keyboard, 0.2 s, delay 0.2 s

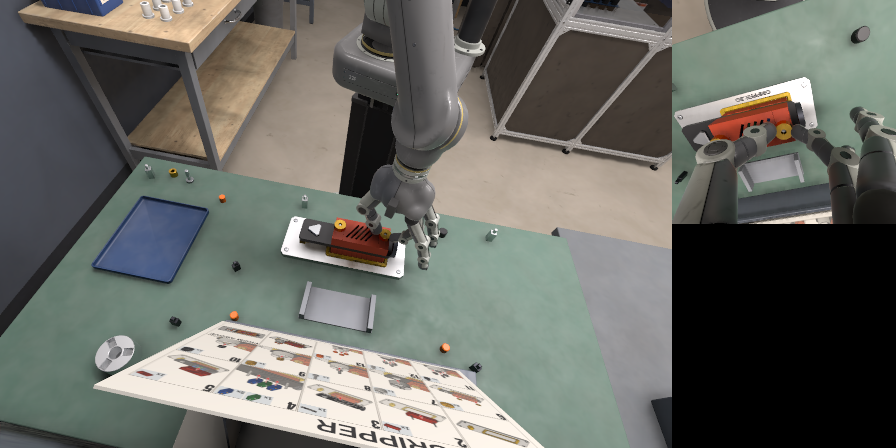R 155 544 389, 0 100 0, 88 0 -47, 18, tips 0 -22 175, 30 95 176, 0 19 178, -30 95 176. Base. Camera 641, 7 80 59, 100 -9 0

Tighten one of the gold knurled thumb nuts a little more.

> e4 x15
